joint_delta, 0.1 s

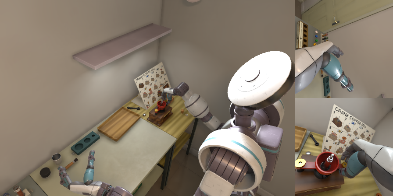R joints 26 21 4 116 5 -87 27, 668 -383 935, 11 0 -99, 90 -43 10, 33, tips 22 31 153, 34 84 154, 9 85 154. L joints 15 20 48 134 49 -66 97, 540 543 1252, 88 -47 11, -47 -80 36, 119, tips 21 14 152, 30 -130 154, 6 -130 154. Torso joints 530. Base. Camera 38 754 2001, 46 -63 -63, -79 -62 4

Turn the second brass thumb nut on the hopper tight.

R499501501500503501498501t500500500i500500500m500501500 B500500500
